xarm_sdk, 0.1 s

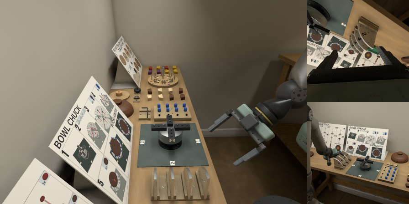R 512 110 158, 71 7 -70, -41 85 -34, 110. Base. Camera 715 541 556, 1 -87 -50, -100 0 -2
arm.set_servo_cartesian([512.4, 109.8, 158.1, -153.9, 39.1, -136.9])
arm.set_gripper_position(850)
base.move(0.0, 0.0, 0.0)

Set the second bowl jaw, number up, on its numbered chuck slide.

arm.set_servo_cartesian([520.7, 135.2, 144.0, -159.6, 50.0, -159.0])
base.move(0.0, -0.3, 0.0)
